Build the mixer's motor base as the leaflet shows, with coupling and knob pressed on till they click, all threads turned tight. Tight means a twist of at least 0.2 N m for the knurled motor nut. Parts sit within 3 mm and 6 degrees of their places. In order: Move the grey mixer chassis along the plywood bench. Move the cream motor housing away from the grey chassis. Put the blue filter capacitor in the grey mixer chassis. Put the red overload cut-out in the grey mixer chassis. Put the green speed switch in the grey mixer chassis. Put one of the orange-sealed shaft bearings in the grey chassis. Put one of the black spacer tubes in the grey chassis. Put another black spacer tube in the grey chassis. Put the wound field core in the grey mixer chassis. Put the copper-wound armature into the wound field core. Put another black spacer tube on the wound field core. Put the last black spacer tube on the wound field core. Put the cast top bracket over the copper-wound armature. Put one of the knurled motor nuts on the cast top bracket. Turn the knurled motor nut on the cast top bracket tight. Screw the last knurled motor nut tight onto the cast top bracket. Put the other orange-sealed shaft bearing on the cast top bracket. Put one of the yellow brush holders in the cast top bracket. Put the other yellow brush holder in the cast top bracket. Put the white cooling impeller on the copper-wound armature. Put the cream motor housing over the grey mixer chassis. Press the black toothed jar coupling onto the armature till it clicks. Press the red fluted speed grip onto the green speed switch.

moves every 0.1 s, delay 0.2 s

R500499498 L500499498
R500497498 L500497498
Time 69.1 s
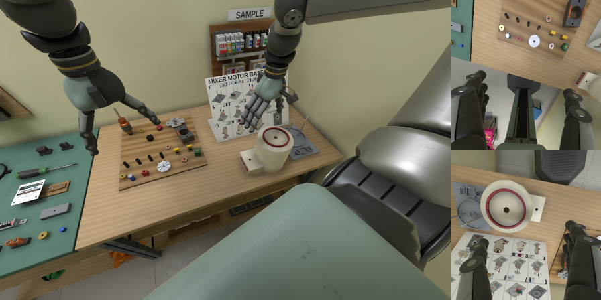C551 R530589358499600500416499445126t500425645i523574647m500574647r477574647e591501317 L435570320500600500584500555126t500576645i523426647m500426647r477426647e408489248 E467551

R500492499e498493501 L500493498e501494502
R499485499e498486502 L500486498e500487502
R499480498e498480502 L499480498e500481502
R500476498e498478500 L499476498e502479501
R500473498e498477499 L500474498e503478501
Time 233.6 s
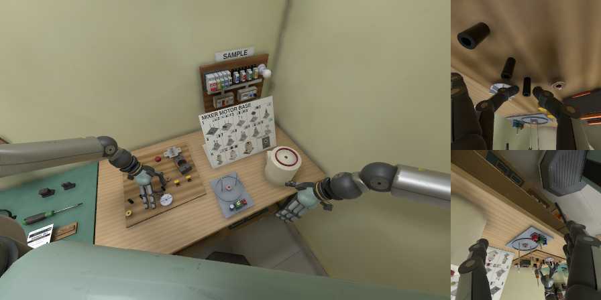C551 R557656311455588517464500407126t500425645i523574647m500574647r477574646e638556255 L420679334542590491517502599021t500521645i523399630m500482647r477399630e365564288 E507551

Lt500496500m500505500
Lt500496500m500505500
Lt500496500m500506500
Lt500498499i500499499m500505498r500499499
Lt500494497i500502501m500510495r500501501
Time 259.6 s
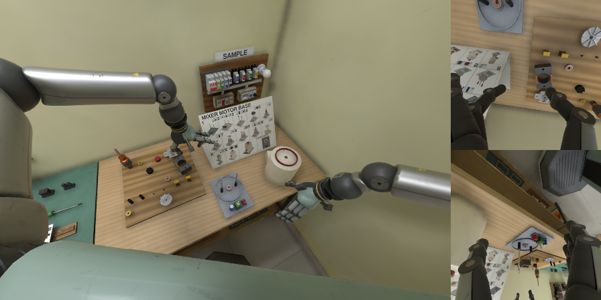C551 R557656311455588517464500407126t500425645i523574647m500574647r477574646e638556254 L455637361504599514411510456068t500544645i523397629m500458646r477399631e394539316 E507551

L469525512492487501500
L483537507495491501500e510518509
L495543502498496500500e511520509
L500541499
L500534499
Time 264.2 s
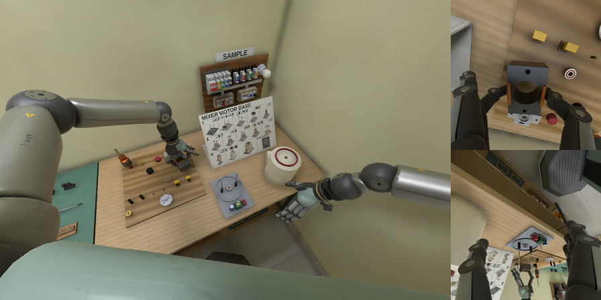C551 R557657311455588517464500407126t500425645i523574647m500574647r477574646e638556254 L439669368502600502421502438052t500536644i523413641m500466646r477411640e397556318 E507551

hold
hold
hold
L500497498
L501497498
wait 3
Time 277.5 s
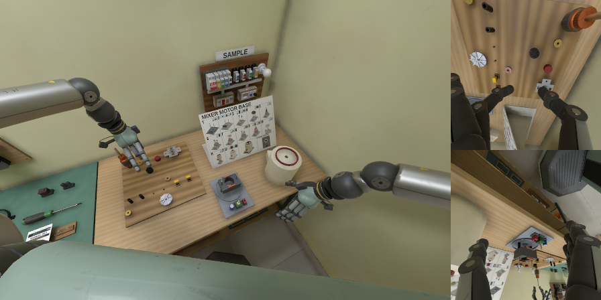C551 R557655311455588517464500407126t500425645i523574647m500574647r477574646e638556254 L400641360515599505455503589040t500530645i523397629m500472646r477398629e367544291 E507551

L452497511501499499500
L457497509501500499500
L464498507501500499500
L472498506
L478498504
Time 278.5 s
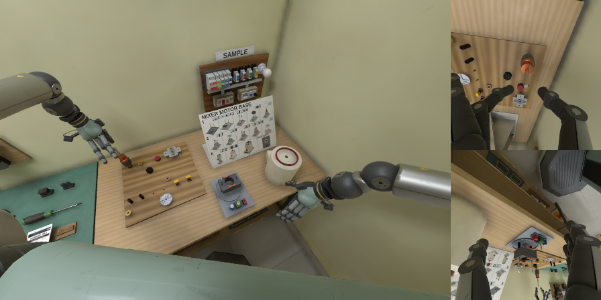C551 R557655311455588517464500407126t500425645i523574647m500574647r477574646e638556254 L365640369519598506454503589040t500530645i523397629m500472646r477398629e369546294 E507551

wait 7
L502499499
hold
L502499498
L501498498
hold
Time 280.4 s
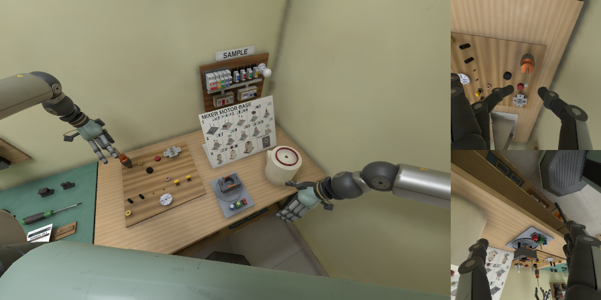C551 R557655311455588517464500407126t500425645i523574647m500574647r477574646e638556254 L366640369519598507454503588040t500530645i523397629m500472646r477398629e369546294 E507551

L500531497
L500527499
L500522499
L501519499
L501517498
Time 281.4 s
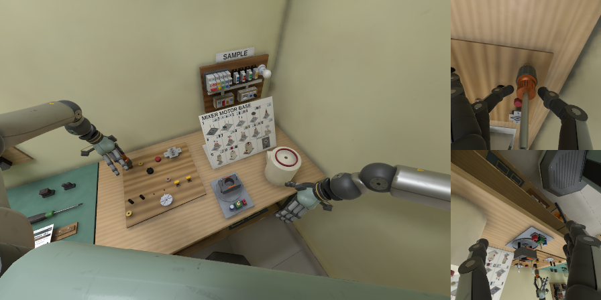C551 R557657311455588517464500407126t500425645i523574647m500574647r477574646e638556254 L366663368519598507454503589040t500530645i523397629m500472646r477398629e371558297 E507551

Lt500495500m500504500
hold
Lt500495500m500504500
Lt500495500m500504500
Lt500495500m500504500
Lt500501500m500504500
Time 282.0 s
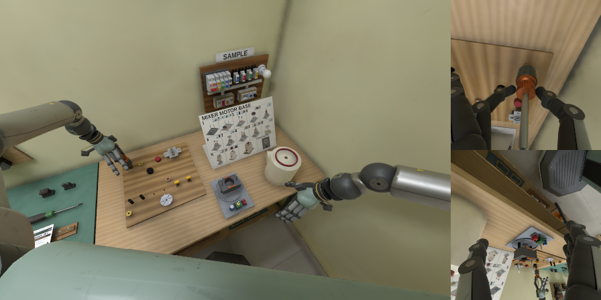C551 R557657311455588517464500407126t500425645i523574647m500574647r477574646e638556254 L366663369519598507454502588031t500525645i523397629m500476646r477398629e371558297 E507551

Lt500494498i500501501m500510497r500501501
Lt500480492i500503503m500530487r500505504
Lt500467484i500506505m500544474r500506505
Lt500465482i500507506m500546470r500506505
L501493498t500465482i500506505m500547469r500506505
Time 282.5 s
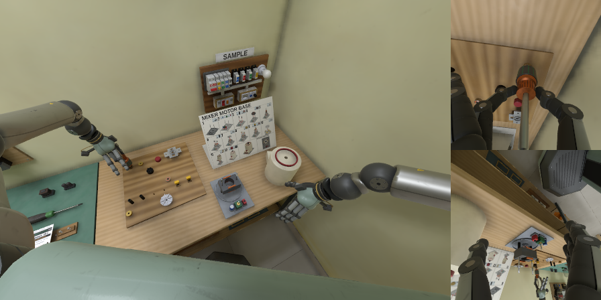C551 R557657311455588517464500407126t500425645i523574647m500574647r477574646e638556254 L366663368519598507453502588025t500523644i523399631m500480646r477400631e371558297 E507551

L501487498i500506505r500506505
L501482499i500507505r500507505
L501482499r500506504
L501484498
L501488499i500503502r500504502
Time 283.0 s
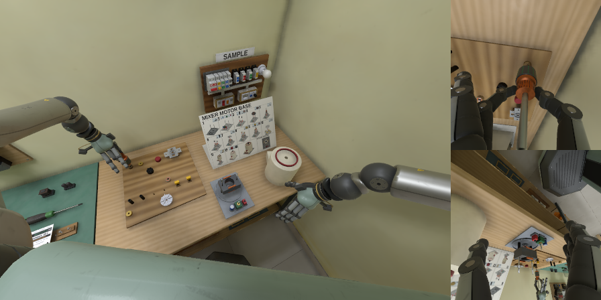C551 R557657311455588517464500407126t500425645i523574647m500574647r477574646e638556254 L366659368519598507453502588024t500521644i523409639m500479646r477410639e371556296 E507551

hold
Li500503502r500504502
Lr500505502
L501497498
L502496498r500505502
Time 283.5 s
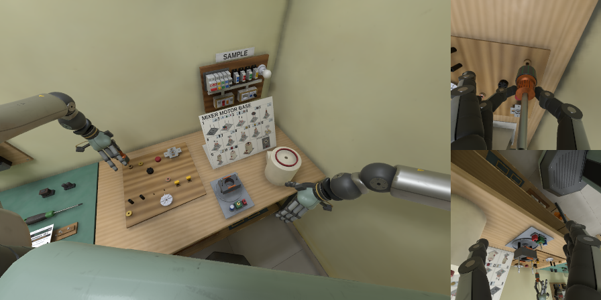C551 R557657311455588517464500407126t500425645i523574647m500574647r477574646e638556254 L366656368519598507453503588024t500521644i523413641m500479646r477416642e370554295 E507551

L509495496
L518494494
L531492491500501500500
L543489488
L550487487
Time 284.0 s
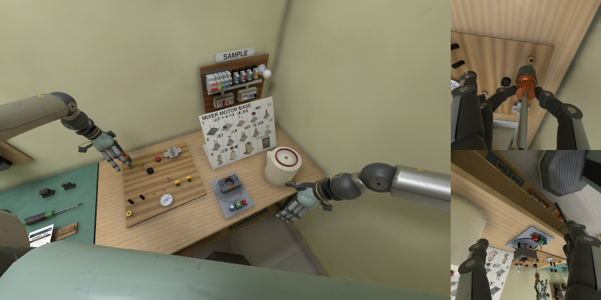C551 R557657311455588517464500407126t500425645i523574647m500574647r477574646e638556254 L371655367519598507454502589024t500522644i523414642m500479646r477421644e369554293 E507551

Re499499502 L552487487500501500500e497494495
L551488487e499493500
L551489487
L551489487
L551489486500501499500
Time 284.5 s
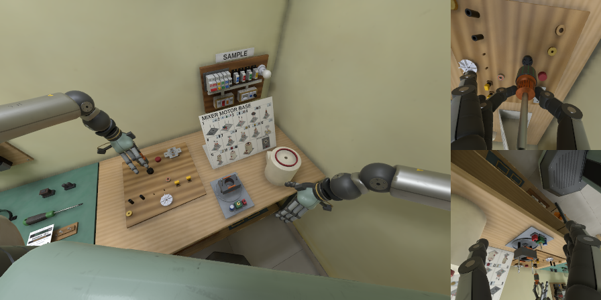C551 R557657311455588517464500407126t500425645i523574647m500574647r477574646e638556255 L398650361519598507455502589024t500521644i523414642m500479646r477421644e365552289 E507551

L551488486
L550488486e511494514
L551488487500501500500
L551488487
L550489487
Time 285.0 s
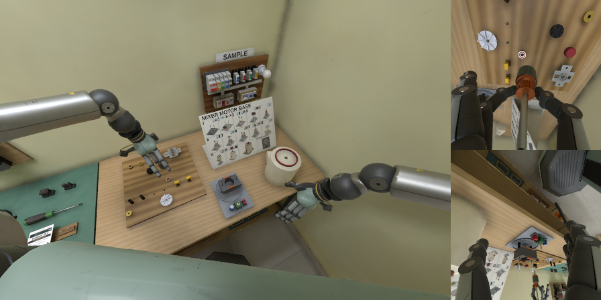C551 R557657311455588517464500407126t500425645i523574647m500574647r477574646e638556255 L426645354519598507456502590024t500521644i523414642m500479646r477421644e368549293 E507551

L551488487500501499500
L551488487
L550488487e527493525
L550489487500501500500e530492526
L551488487e533494526
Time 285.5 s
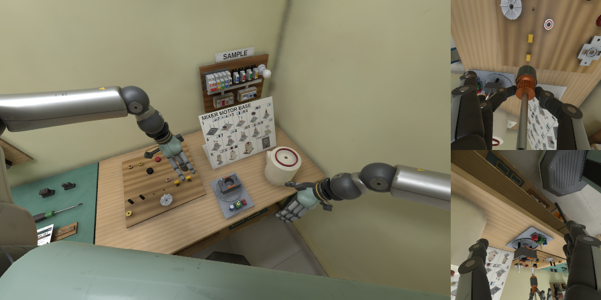C551 R557657311455588517464500407126t500425645i523574647m500574647r477574646e638556254 L453640347520598507457503590024t500521644i523414642m500479646r477421644e377548304 E507551

L551489486500501499500e535495524
L550489487e539495523
L549488487e540494521
L549489487500501499500e542495519
L546498487e543500517
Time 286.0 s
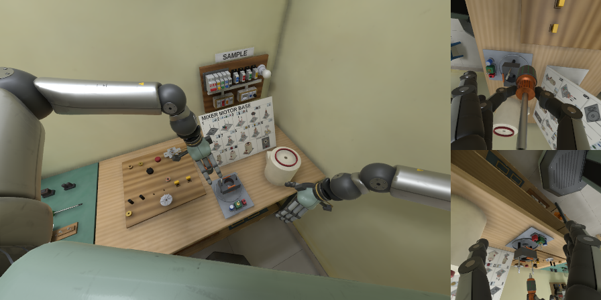C551 R557657311455588517464500407126t500425645i523574647m500574647r477574646e638556254 L481635340520598506458503591024t500521644i523414642m500479646r477421644e395545317 E507551

L540507489
L525520493
L509528497500501499500
L499528499
L496522499
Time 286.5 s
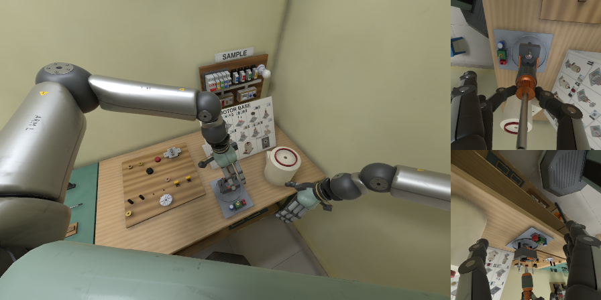C551 R556657311455588517464500407126t500425645i523574647m500574647r477574646e637556255 L501640335520598506459503591024t500521644i523414642m500479646r477421644e415546326 E507551

L498514499
L499507498
hold
L499499499
hold
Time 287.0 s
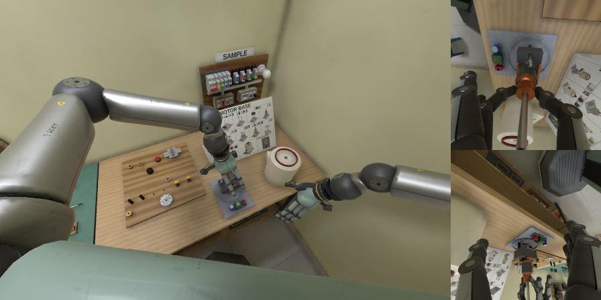C551 R557657311455588517464500407126t500425645i523574647m500574647r477574646e637556254 L501650335521598505460504591024t500521644i523414642m500479646r477421644e417553326 E507551

hold
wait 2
L498497499
L497497499
hold
L498498499
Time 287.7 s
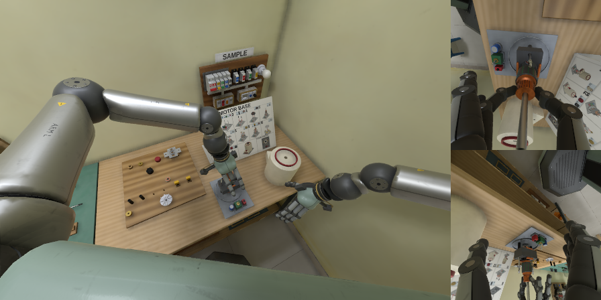C551 R557657311455588517464500407126t500425645i523574647m500574647r477574646e637556254 L501650335521598506460503591024t500521644i523414642m500479646r477421644e416554326 E507551

hold
hold
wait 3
L499498500500500501500
L499500501499499501500
L500501501
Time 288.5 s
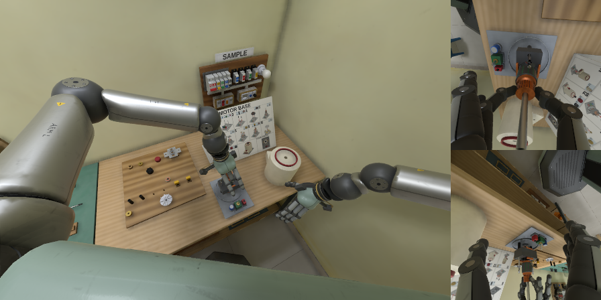C551 R557657311455588517464500407126t500425645i523574647m500574647r477574646e637556254 L500650335521598506460503591024t500521644i523414642m500479646r477421644e416554326 E507551

L499502500
L499503499
L499504499
L499504499
L499503499
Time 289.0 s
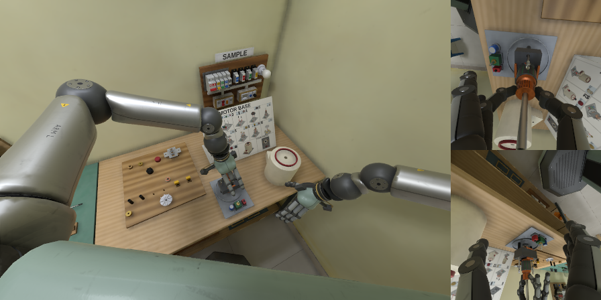C551 R557657311455588517464500407126t500425645i523574647m500574647r477574646e637556254 L501652336520598505459504591024t500521644i523414642m500479646r477421644e417555326 E507551

L499503499
L498503499
L498503499e504499501
L499503499
L499503499
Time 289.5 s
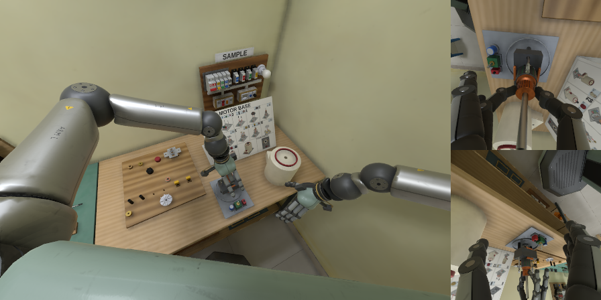C551 R557657311455588517464500407126t500425645i523574647m500574647r477574646e637556254 L501655336520598505459504591024t500521644i523414642m500479646r477421644e418557326 E507551

L499503499
L498504498
L498503499
L499503499
L499503499
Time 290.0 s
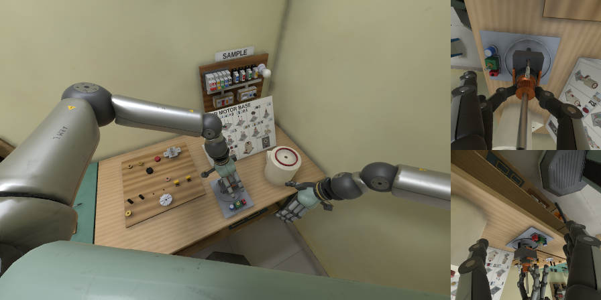C551 R557656311455588517464500407126t500425645i523574647m500574647r477574646e638556254 L501657336520598505459504591024t500521644i523414642m500479646r477421644e418557326 E507551

L499504498
L499504499
L499504499
L498503499
L498503499
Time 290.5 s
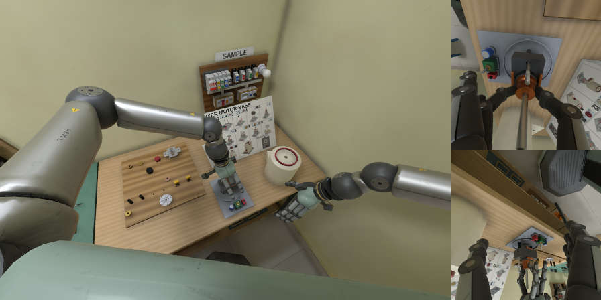C551 R557656311455588517464500407126t500425645i523574647m500574647r477574646e638556254 L501660336520598505459504591024t500521644i523414642m500479646r477421644e419559326 E507551

L499503499
L499502499
hold
hold
L499498499
hold
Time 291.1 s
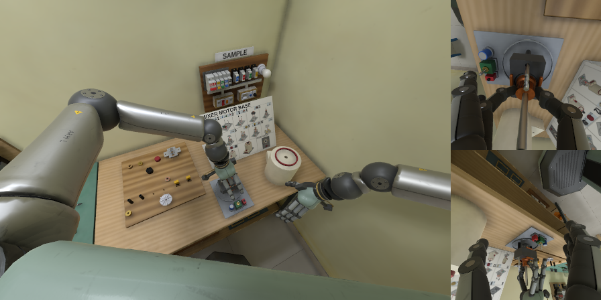C551 R557656311455588517464500407126t500425645i523574647m500574647r477574646e638556254 L501662336520598505459504591024t500521644i523414642m500479646r477421644e419560326 E507551

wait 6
L499499499t500475489i500499500m500537481
Lt500493498m500512497
Lt500501500i500501500m500500501
Lm500500499
Li500499499m500500499
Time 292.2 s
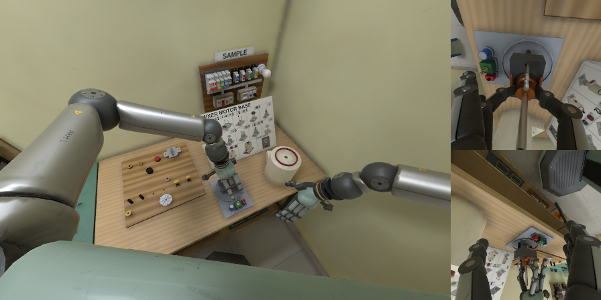C551 R557656311455588517464500407126t500425645i523574647m500574647r477574646e638556254 L501662336520598505459504591025t500522644i523413641m500479646r477421644e419560326 E507551

Lt500500499i500495497m500500499
Lt500503500i500495497m500498500
Lt500507500i500489493m500494500r500491496
Lt500508500i500492495m500493500r500486492
Lt500505500i500488491m500495500r500486492
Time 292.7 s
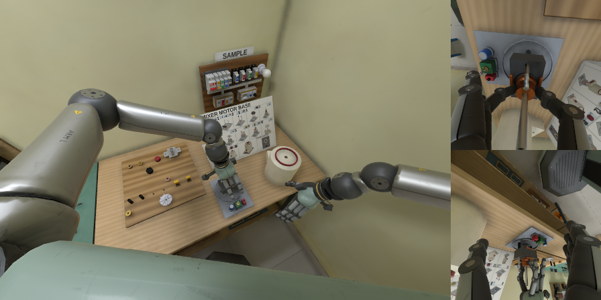C551 R557656311455588517464500407126t500425645i523574647m500574647r477574646e638556254 L501662336520598505459504591031t500525644i523416643m500476646r477421644e419560326 E507551

Li500493494m500498500r500487491
Lr500489492
L499498499i500494496
L499492499r500496496
L497483499500500501500i500491492
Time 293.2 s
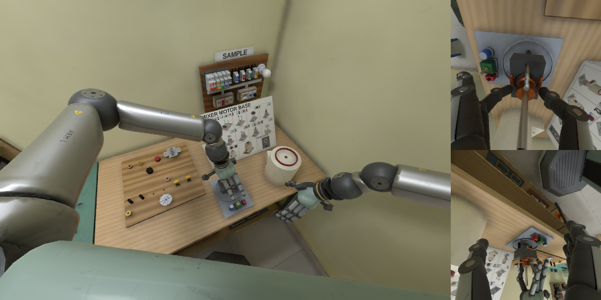C551 R557656311455588517464500407126t500425645i523574647m500574647r477574646e638556254 L501662336520598505459504591043t500531644i523408638m500470646r477402633e419560326 E507551

L489471498499500502500r500498498
L480464496499501503500r500498498
L466473495499501503500
L455488493499501503500t500499500m500502500r500497497
L449502493499501503500t500495500m500505500e462496486
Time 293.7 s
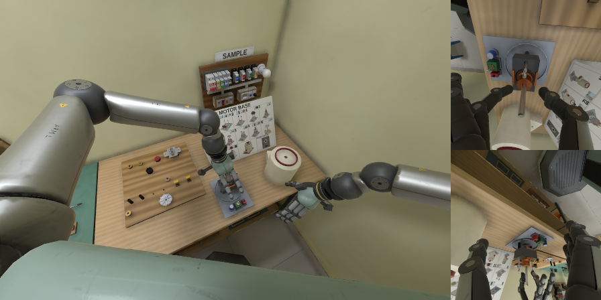C551 R557656311455588517464500407126t500425645i523574647m500574647r477574646e637556254 L496651335517598504459503591043t500531644i523398630m500470646r477400632e415553326 E507551

L448509493499501503500t500492500m500508500e463500484
L450512493t500499500m500501500e466501482
L451513493499500502500t500490498i500502502m500515496r500498498e466504480
L451513493499501503500t500499500i500499500m500501500r500496496e466504479
L450513492499501503500t500497501m500502501r500496496
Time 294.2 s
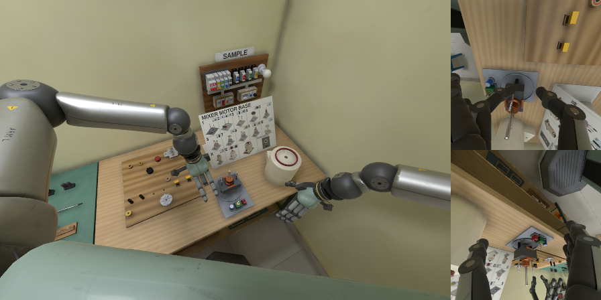C551 R557656311455588517464500407126t500425645i523574647m500574647r477574646e638556254 L471652332513599502460503592033t500526644i523398629m500476646r477401633e395551317 E507551

L450511493499501503500t500495499i500500501m500506499r500496496
L450512492t500481493i500505504m500528488r500499499
L450512493499500502500t500499501i500501500m500499501r500495496
L450512493499501503500i500498498r500496496
L451512493499501503500i500493494e479500475
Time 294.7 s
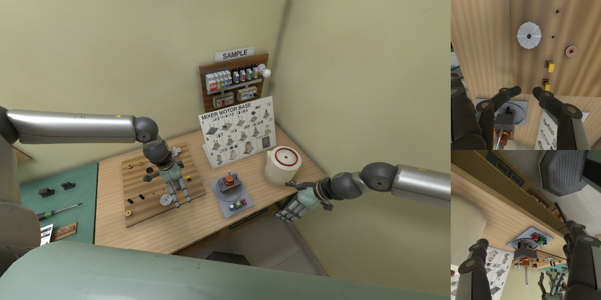C551 R557656311455588517464500407126t500425645i523574647m500574647r477574646e638556254 L444659329508600501462503592010t500518643i523399631m500490643r477402634e377554304 E507551

L452512493499500503500t500504501i500496496r500496496
L453511494i500497497r500498498
L455511493499501502500i500498498
L460510494499501502500i500497498
L467508495500501502500r500498498
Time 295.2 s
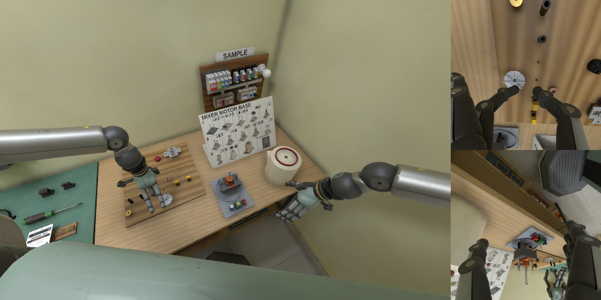C551 R557656311455588517464500407126t500425645i523574647m500574647r477574646e638556254 L417666326504600499462503593022t500521645i523400632m500481647r477402633e364555288 E507551

L474506496500500502500
L480505497
L487503497500500501500
L492501498
Lr500495496
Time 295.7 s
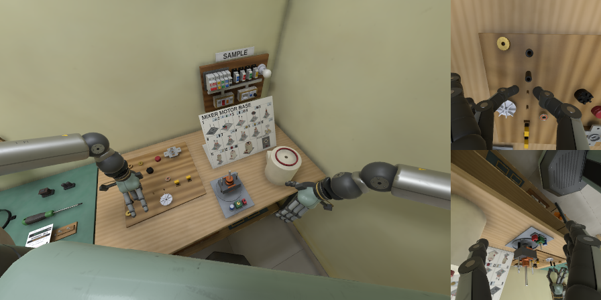C551 R557656312455588517464500407126t500425645i523574647m500574647r477574646e638556255 L400670324501600498463503593023t500521645i523398629m500481647r477405635e359556279 E507551

hold
hold
Lr500496496
Lr500497497
L501499499r500497497
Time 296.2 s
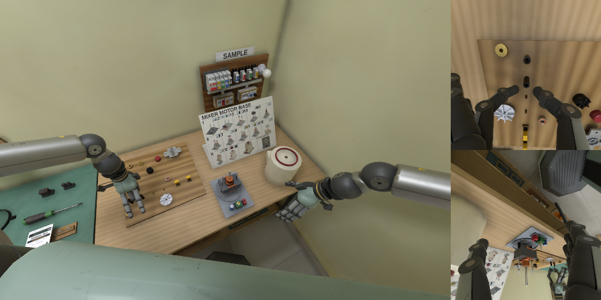C551 R557656311455588517464500407126t500425645i523574647m500574647r477574646e638556255 L398671324501600498463503593023t500521645i523398629m500481647r477400632e359557278 E507551

hold
L501500499
hold
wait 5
L501504499
L501510499
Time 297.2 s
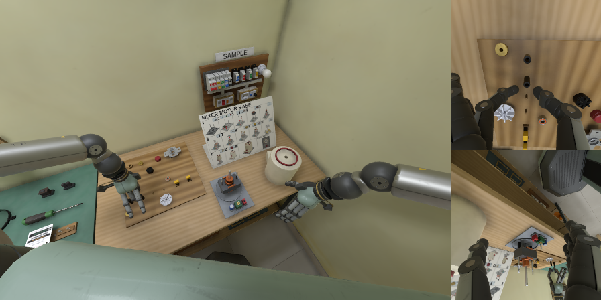C551 R557656311455588517464500407126t500425645i523574647m500574647r477574646e638556255 L398671324501600498463503593023t500521645i523398629m500481647r477401632e359557278 E507551

L500513499
L500514499
L500510499
L500506499
L500503499
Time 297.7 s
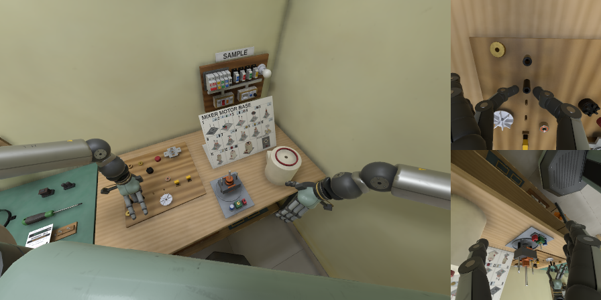C551 R557656311455588517464500407126t500425645i523574647m500574647r477574646e638556255 L398677324501600497463503593023t500521645i523398629m500481647r477401632e360558280 E507551

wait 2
Lt500499500m500502500
Lt500495500m500505500
Lm500505500
Lt500495500m500505500
Lt500495500m500505500
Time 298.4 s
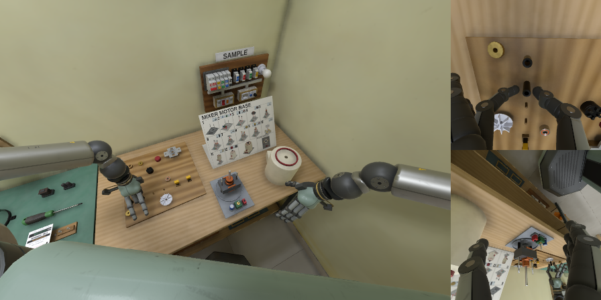C551 R557656311455588517464500407126t500425645i523574647m500574647r477574646e638556255 L398678324501600498463503593020t500520645i523398629m500482647r477401632e361559281 E507551

Lt500495500m500505500
Lt500499500m500502499
Lt500497498i500502502m500507496r500498498
Lt500493497i500506505m500513494r500501501
Lt500491496m500514494r500504504
